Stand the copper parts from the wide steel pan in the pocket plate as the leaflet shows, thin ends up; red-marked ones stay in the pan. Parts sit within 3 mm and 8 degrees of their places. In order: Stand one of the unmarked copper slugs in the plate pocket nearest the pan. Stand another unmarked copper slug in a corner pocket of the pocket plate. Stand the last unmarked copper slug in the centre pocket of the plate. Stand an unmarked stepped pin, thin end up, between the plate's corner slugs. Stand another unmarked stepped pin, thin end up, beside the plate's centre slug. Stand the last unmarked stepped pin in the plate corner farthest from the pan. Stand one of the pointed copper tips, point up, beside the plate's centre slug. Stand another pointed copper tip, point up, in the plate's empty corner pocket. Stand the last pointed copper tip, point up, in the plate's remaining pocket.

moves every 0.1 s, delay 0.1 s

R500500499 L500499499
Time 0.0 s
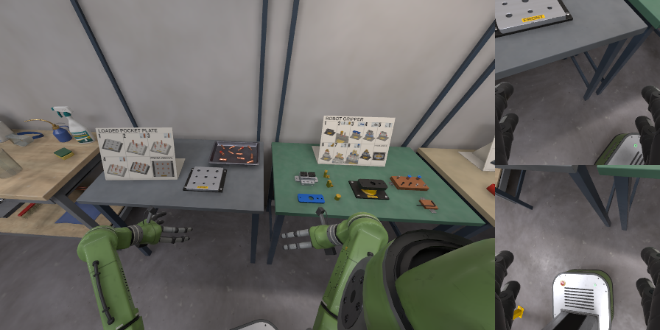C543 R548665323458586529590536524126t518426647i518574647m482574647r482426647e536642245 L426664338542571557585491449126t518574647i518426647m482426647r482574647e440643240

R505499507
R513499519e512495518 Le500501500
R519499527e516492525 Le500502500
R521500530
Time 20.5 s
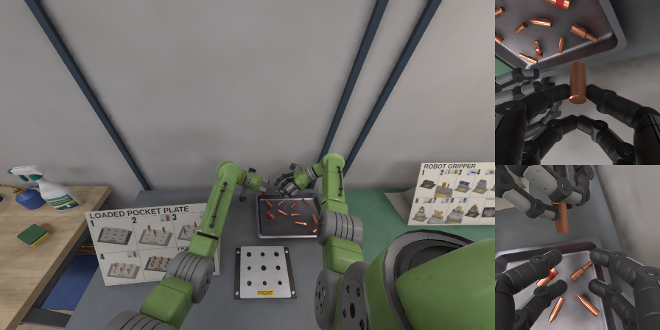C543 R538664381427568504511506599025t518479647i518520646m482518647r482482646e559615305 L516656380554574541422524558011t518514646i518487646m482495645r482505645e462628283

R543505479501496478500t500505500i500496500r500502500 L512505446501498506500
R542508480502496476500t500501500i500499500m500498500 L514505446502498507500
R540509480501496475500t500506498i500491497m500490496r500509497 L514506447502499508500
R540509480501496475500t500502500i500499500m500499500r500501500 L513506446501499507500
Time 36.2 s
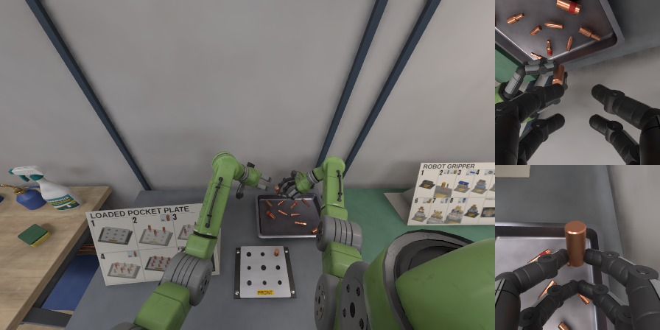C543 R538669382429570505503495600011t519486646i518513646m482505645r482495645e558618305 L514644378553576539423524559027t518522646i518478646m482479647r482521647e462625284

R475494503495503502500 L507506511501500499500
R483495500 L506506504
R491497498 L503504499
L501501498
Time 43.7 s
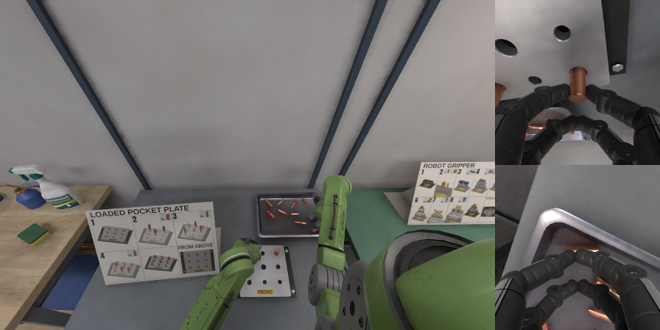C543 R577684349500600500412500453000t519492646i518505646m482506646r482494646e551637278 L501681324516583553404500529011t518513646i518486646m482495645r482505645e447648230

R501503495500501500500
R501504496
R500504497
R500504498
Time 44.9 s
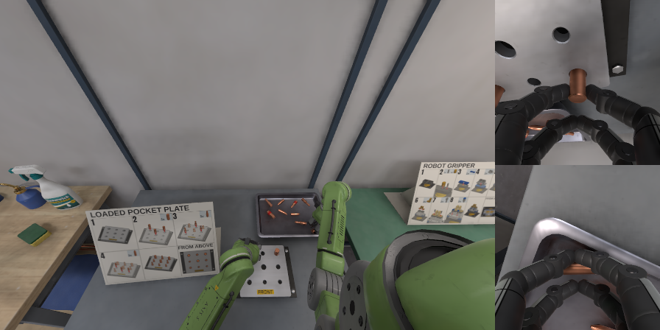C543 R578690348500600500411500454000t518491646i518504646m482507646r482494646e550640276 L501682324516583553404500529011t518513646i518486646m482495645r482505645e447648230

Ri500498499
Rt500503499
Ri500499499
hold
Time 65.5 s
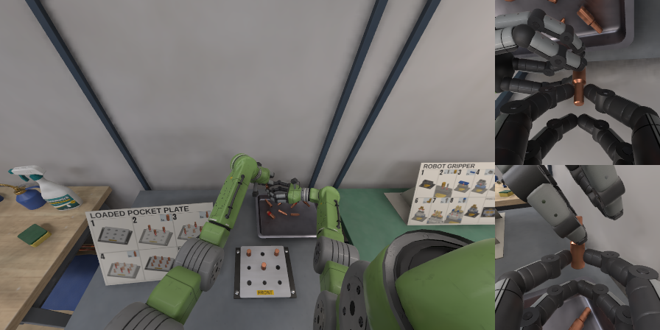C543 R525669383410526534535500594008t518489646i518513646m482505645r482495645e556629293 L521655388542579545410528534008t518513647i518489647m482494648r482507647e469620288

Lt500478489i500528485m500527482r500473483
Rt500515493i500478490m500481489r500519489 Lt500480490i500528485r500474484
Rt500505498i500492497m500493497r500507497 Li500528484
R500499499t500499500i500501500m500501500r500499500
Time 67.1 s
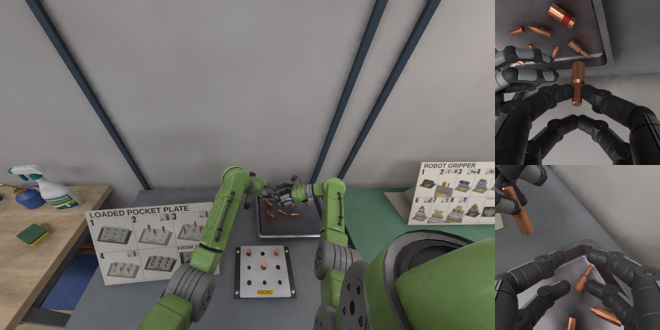C543 R533673379425560528542509590019t518482646i518518646m482516646r482484646e555625288 L513656372539579547410522538003t518509646i518490646m482496646r482506646e464630276

R495507498482508470500 L503507445503504507500
R494507499483509470500 L503507445502505506500
R493508498484509469500 L503507444502505506500
R493508499485509469500 L503507444502504507500
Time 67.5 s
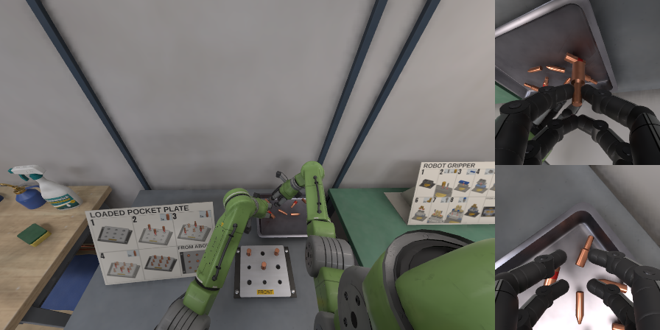C543 R532677378460590515556511582020t518482647i518519647m482518647r482482647e548620291 L514658350535580548411512544003t518509646i518490646m482496646r482506646e461639259

R493511498487509471500 L502510444503504507500
R494513499490508475500 L502513447502504506500
R496513498494505484500 L502520457501503505500
R498511499 L502526469501502503500
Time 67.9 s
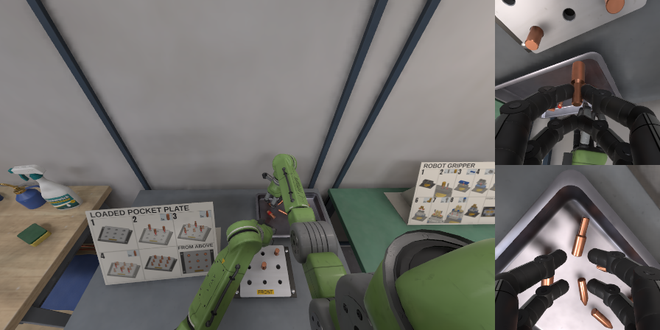C543 R531682378497600501568502574020t518482647i518519647m482518647r482482647e540615299 L515663329530581550413502549003t518509646i518490646m482496646r482506646e456644242

R500507499 L501528483
L501524493
L500517497
L500511498
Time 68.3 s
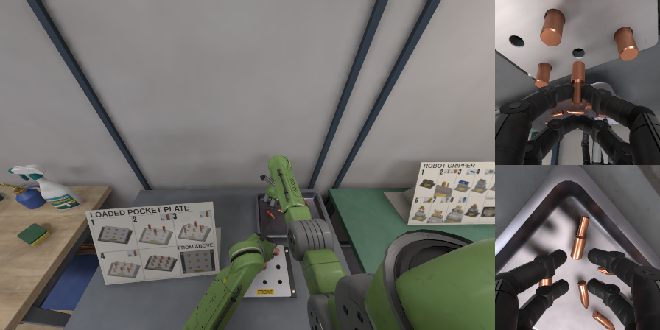C543 R531685378499600500568501573020t518482647i518519647m482518647r482482647e538616301 L515674323529582550413500549003t518509646i518490646m482496646r482506646e451647235

L499505499
hold
hold
hold
hold
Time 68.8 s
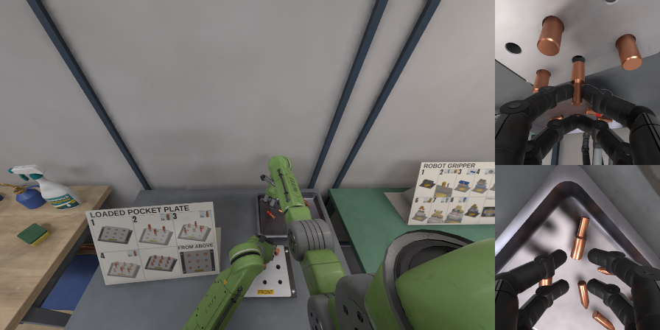C543 R531685378499600500568501573020t518482647i518519647m482518647r482482647e538616301 L515676323529582550413500550003t518509646i518490646m482496646r482506646e451647234

hold
hold
R500499498
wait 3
R500501499 L499501499499500499500
R501504498500500499500 L499502499499500498500
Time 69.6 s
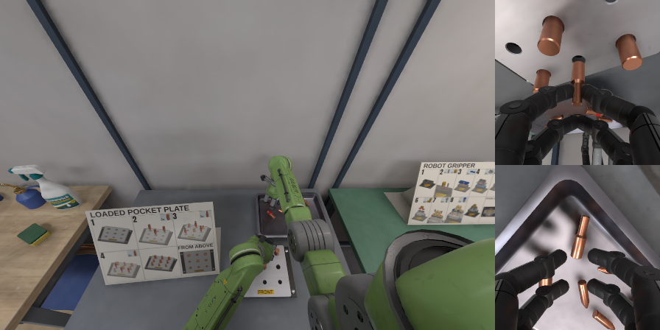C543 R531685378499600500568501573020t518482647i518519647m482518647r482482647e538616301 L515676323529582550413500550003t518509646i518490646m482496646r482506646e451647234

R502507497 L499503499
R501509497500499499500 L500503499
R501510498 L500504499
R500509498 L500504499
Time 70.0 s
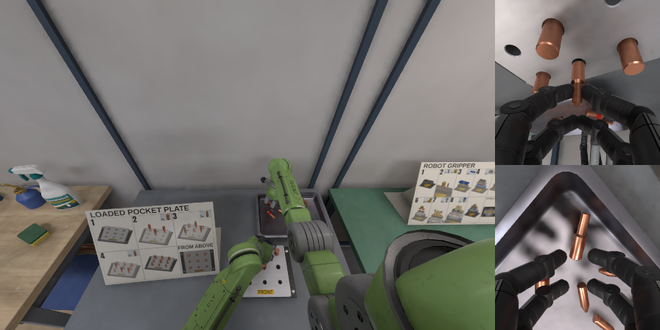C543 R532688377500600500568500574020t518482647i518519647m482518647r482482647e538617301 L515677323530582549413502550003t518509646i518490646m482496646r482506646e450647234

R500507499 L499504499
R500506499t500503500i500497500m500497500r500503500 L499504499
R500504499t500505500i500495500m500495500r500505500 L499504499
R499502499t500505500i500495500m500494500r500505500 L500504498
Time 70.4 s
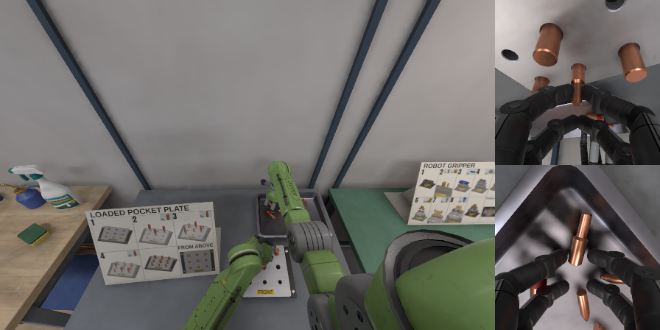C543 R532691377501600500568500574017t518483647i518517646m482516647r482484647e538618301 L515679323530582549413502550003t518509646i518490646m482496646r482506646e450647233

Rt500505500i500495500m500495500r500505500 L500503499
Rt501500500i500499500m500495500r500505500 L500503499
Rm500494500r500505500
Rt500499500m500494500r500505500
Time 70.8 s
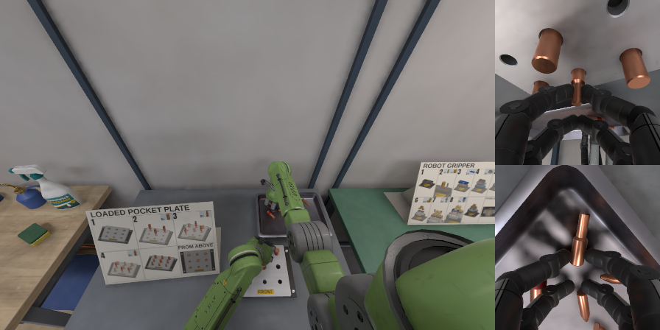C543 R532692377500600500568500574012t518486647i518515647m482510647r482490647e538618301 L515681323530581549413502550003t518509646i518490646m482496646r482506646e450648234

Rm500495500r500505500
Rt500505499i500493498m500495498r500505498
Rt500513494i500482492m500486492r500515492
Rt500519490i500473486m500475484r500525484
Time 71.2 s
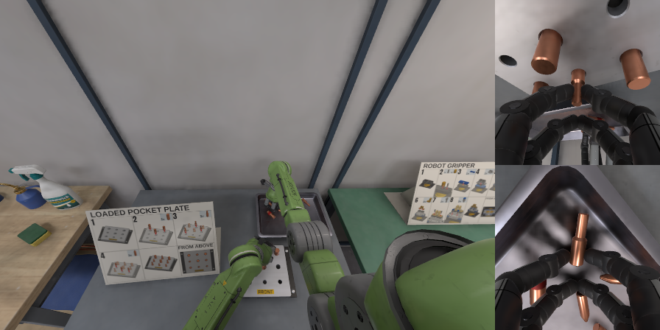C543 R532692377501600500568500574011t518486647i518514647m482506647r482493647e538618301 L515681323530582549413502550003t518509646i518490646m482496646r482506646e450648233

R500501499t500520490i500472485m500474484r500526484 Lt500486493i499522489m500520489r500480489
R500498499 L500500499t500495498i500508497m500507497r500493497
R500493498 Lt500501500i500499500m500499500r500501500
R500485499501500501500 L499500499t500501500i500499500m500499500r500501500
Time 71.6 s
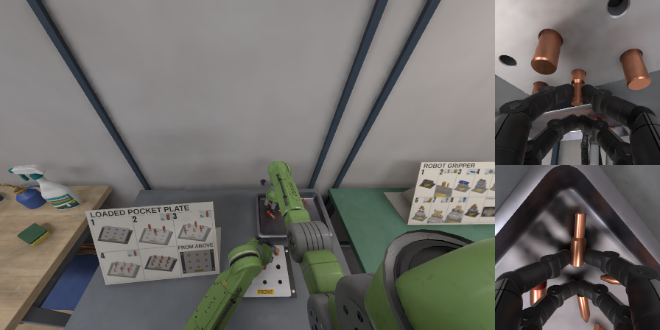C543 R532692377501600500568500574008t518488646i518513646m482505645r482495645e538618301 L515681323530582549413502550005t518510646i518489646m482495646r482506646e450648233

R500479499502499503500 Lt500501500i500498500m500499500r500501500
R502478498505495512500 Lt500502500i500498500m500498500r500502500
R504479499509491522500 Lt500506500i500495500m500493500r500507500
R505483499512489528500 Lt500506500i500494500m500491500r500508500
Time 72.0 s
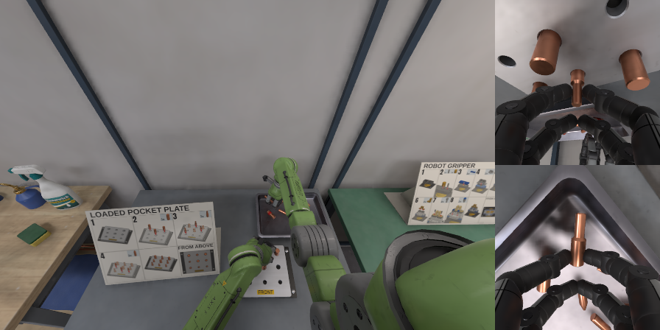C543 R532684377489599505564503577008t518488646i518513646m482505645r482495645e540617298 L515681323530582549413502550010t518513646i518486647m482492646r482509646e450648233

R504486500515488530500 Lt500503500i500496500m500492500r500507500
R504488500516489530500e520513487 L500494499t500501500i500499500m500495500
R503488502517490530500e519515491 L500487500m500497500e501500502
R502488502519490529500 L499475503e506497508
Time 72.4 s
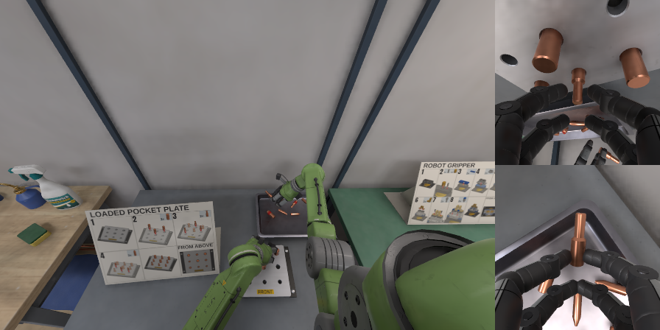C543 R532677378449584519548509587008t518488646i518513646m482505645r482495645e548620291 L515679323530582549413502550019t518517647i518482647m482484646r482516646e450647233

R501488503520491529500 L499466509499500499500e510494514
R501489504520492528500e510506502 L499462522499499498500e516493525
R499489507521494527500e515509510 L499465535498498497500r500501500e511495518
R492490509518496523500 L498469544498497496500
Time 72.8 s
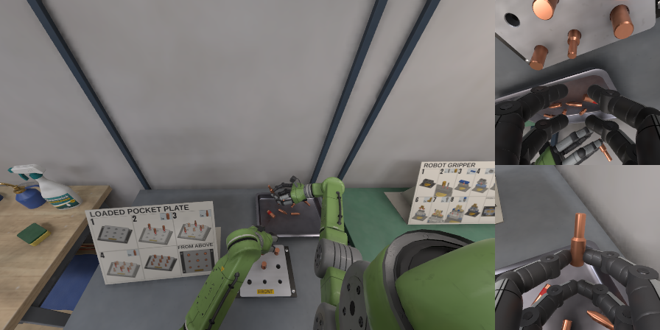C543 R532671380419550530535499594008t518488646i518513646m482505645r482495645e555625290 L515666330532581549413505549019t518517647i518482646m482483646r482517646e454645239

R485492509514497518500 L498472548497496495500
R483494507508499510500 L497473549497495494500
R486496504 L497474547497495494500
R491497500 L497473546498496494500
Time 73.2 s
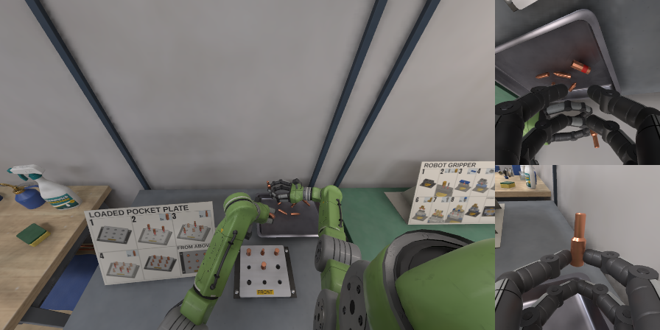C543 R526668384410526534533491594008t518488646i518513646m482505645r482495645e557628293 L515655349535581547411513543019t518517647i518482646m482483646r482518646e460639255

L497473546498496494500
L498475547498496494500
L499477547498496494500
L502486544498497496500
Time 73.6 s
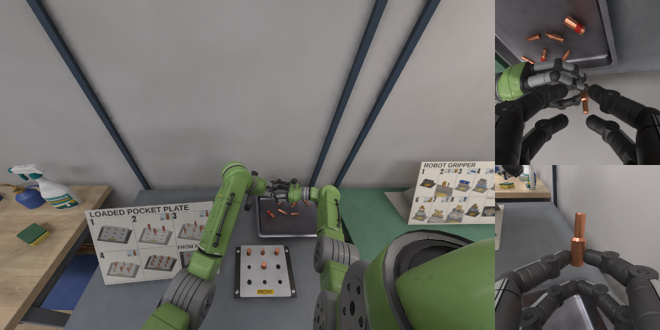C543 R525668384410526534533491594008t518488646i518513646m482505645r482495645e556628293 L515645369539580546410522538019t518517647i518482646m482483646r482518646e464629273

L504494539499497497500
L505503525
L505508512
L504507502
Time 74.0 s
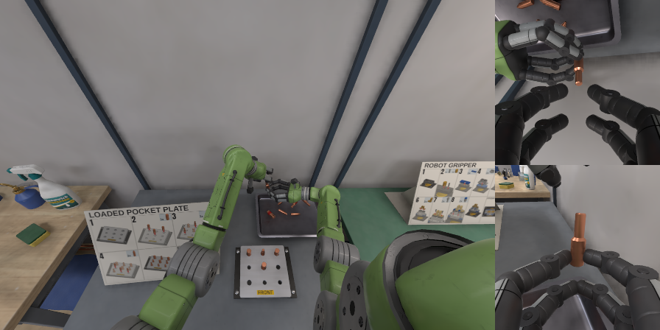C543 R525668384410526534533491594008t518488646i518513646m482505645r482495645e556628292 L516643383541580545410526534019t518517647i518482646m482483646r482518646e466619285

hold
hold
hold
L501504501
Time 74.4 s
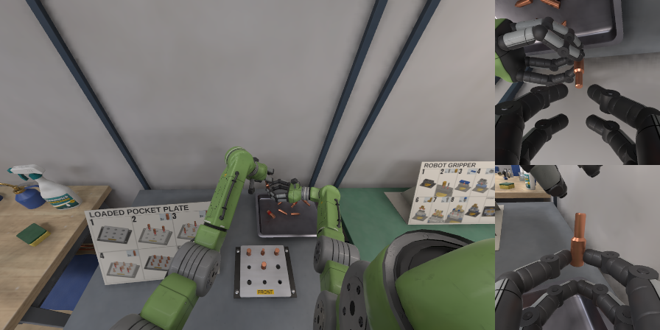C543 R525668384410526534533491594008t518488646i518513646m482505645r482495645e556628293 L517645384541579546410526535019t518517647i518482646m482483646r482518646e467619286

L502509504
L504513506
Ri499472486 L506514507500500499500
Ri499472486 L506512506
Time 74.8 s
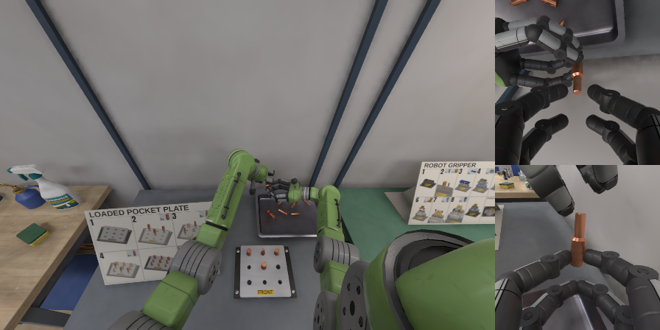C543 R525668384410526534533491594008t518488646i518513646m482505645r482495645e556628293 L519649386541579546410526535019t518517647i518482646m482483646r482518646e467619287

Ri499472486 L504510504t500497500i500502500m500502500r500498500
Ri499472486 L502506502t500495500i500505500m500504500r500496500
Ri499472485 L501503500m500504500
Ri498472485 L501501499t500495500i500505500m500505500r500496500
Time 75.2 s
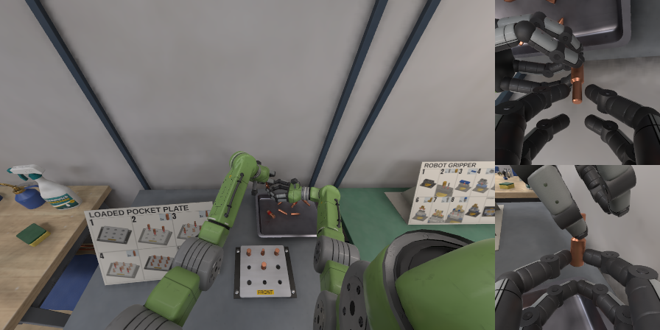C543 R525668384410526534533491594008t518488646i518513646m482505645r482495645e556628293 L521653388541579545410527534013t518514647i518485647m482485646r482515646e468618288

Ri498472485 L500500499t500495500i500505500m500505500r500496500
Ri498472485 Lt500495500i500505500m500505500r500496500
Ri498472485 Lt500501500i500500499m500505500r500496500
Ri498472485 Li500500499m500505500r500496500
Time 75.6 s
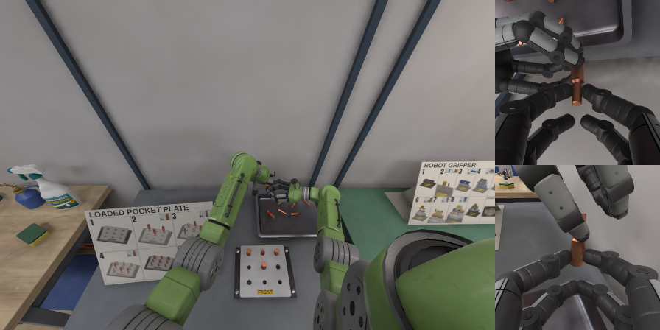C543 R525668384410526534533491594008t518488646i518513646m482505645r482495645e556628293 L521653388541579546410527534007t518510647i518488647m482490647r482511646e469618288

Ri498472485 Lm500505500r500496500
Ri498472485 Lr500496500
Ri498472485 Lt500498500i500501500m500501500r500499500
Rt500514494i499479490m500480489r500519489 Lt500491496i500512495m500512494r500489495
Rt500505498i499492497m500493497r500507497 Lt500483492i500522489m500522487r500479488
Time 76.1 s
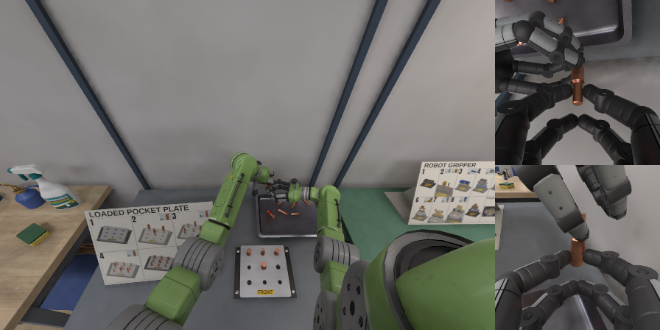C543 R525668384410526534533491594008t518488646i518513646m482505645r482495645e556628293 L521653388541579546410527534009t518512647i518487647m482494647r482508647e469618288

R500498499t500499500i500501500m500501500r500499500 Lt500479489i500529484m500528482r500472483
Rm500501500r500499500 Lt500481490
Rt500499500i500502500m500501500r500499500 Li500527485
R500499498t500498500i500502500m500502500r500498500 Lr500474484
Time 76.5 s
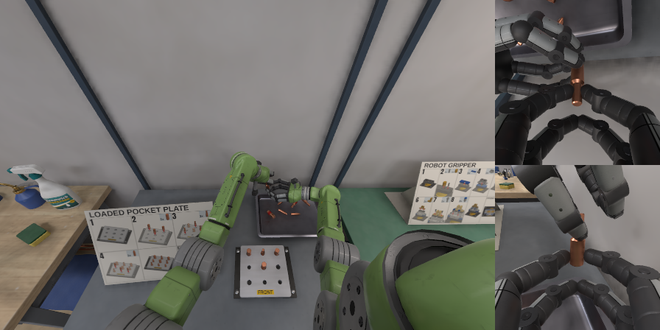C543 R525668384410526534533491594012t518486646i518514646m482507646r482493646e556628293 L521653388541579546410527534003t518509646i518490646m482496646r482506646e469618288

Rt500494500i500505500m500507500r500493500
R505497496t500492500i500506500m500512500r500489500 L494498500
R513496494t500495500i500504500r500490500 L488497500
R527497492496500496500t500499500m500508500 L484498489
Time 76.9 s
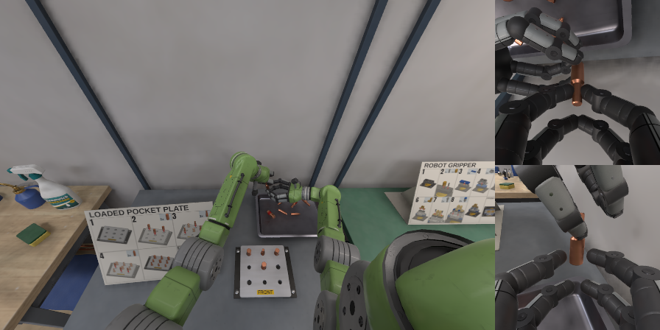C543 R526668384410526534533491594022t518480646i518519646m482513646r482487646e557628293 L520653389541579546410527534003t518509646i518490646m482496646r482506645e468618288

R538499492491502492500t500503500i500498500m500502500r500499500 L485500473501501501500
R541500494483504485500t500502499i500496499m500496499r500504499 L494503457501503503500
R538502495477507479500t500508497i500487496m500486496r500513496 L504503448502504504500
R534502498475509475500t500501500i500498500m500499500r500501500 L510505444503505505500
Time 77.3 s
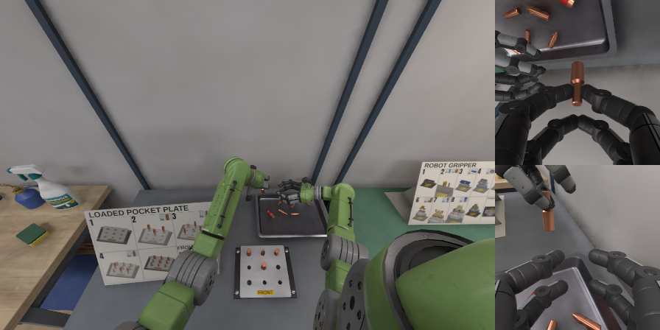C543 R540668381414540532535499594022t518480646i518519646m482518646r482482646e561624292 L515654380540579546410525536003t518509646i518490646m482496646r482506645e465625280

R531504499475511474500t500508498i500490496m500492497r500508497 L512506444503505505500
R530504501476513473500t500498502i500506502m500507503r500493503 L512506444502506505500
R529505501477515473500 L512506445502506505500
R527505502479516472500 L512506444502506506500
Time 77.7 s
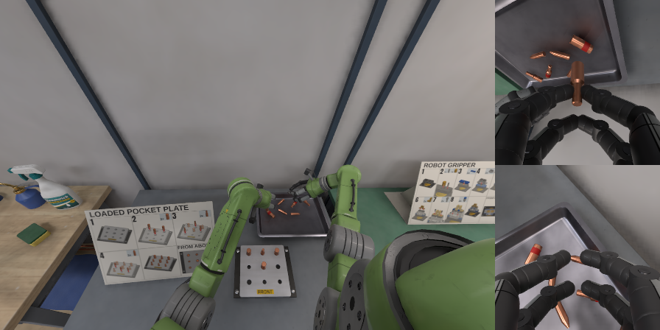C543 R555671381439576523551516584008t518486645i518511644m482511644r482489644e561617296 L519656358538580547411517543003t518509646i518490646m482496646r482506645e464635264

R526505502481517471500 L512506444502506506500
R525507502484517471500m500501500 L512505444502506505500
R524510502486517472500 L512506443502506505500
R520515502490513478500 L512508444502505505500
